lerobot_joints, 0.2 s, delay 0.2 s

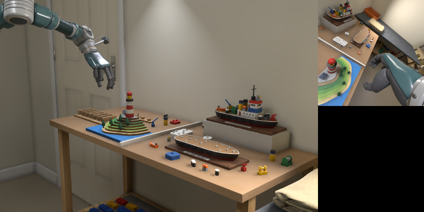R joints 27 111 -44 109 67 -81 120, 332 -601 1026, 8 -2 -100, -25 -97 0, 54, tips 15 12 124, 24 82 125, 7 82 126, -10 40 66, -21 39 59. Torso joints 723. Base. Camera -860 -1632 1279, 82 53 -21, 54 -84 0
{"j1.pos": 26.8, "j2.pos": 110.9, "j3.pos": -43.8, "j4.pos": 108.6, "j5.pos": 66.6, "j6.pos": -81.3, "j7.pos": 119.7, "grip.pos": 57, "thumb_x.pos": 14.6, "thumb_y.pos": 12.1, "thumb_z.pos": 124.3, "index_x.pos": 23.7, "index_y.pos": 81.5, "index_z.pos": 125.1, "middle_x.pos": 6.6, "middle_y.pos": 81.7, "middle_z.pos": 125.5, "ring_x.pos": -9.7, "ring_y.pos": 39.9, "ring_z.pos": 66.2, "little_x.pos": -21.3, "little_y.pos": 38.7, "little_z.pos": 59.4, "t1.pos": 722.5, "forward.pos": 0.0, "left.pos": 0.0, "turn_left.pos": 0.0}

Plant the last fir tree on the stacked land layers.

{"done": true}
